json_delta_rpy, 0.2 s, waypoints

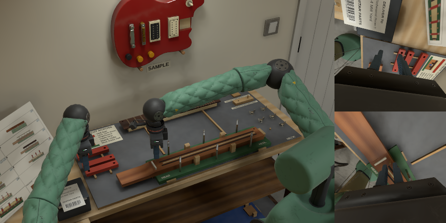R 652 230 89, 0 0 -100, 94 -34 0, 16. L 677 507 133, 0 0 -100, 100 0 0, 40. Base. Camera -478 721 1150, 74 -35 -57, -44 -90 -1

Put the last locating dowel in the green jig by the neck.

{"right": {"position": {"x": 4.3, "y": -11.7, "z": 26.4}, "rotation": {"roll": 0.2, "pitch": -0.4, "yaw": -1.0}}, "left": {"position": {"x": 0.0, "y": 0.2, "z": -0.1}}, "base": {"forward": -0.1, "left": 0.0, "turn_left": 0.0}}
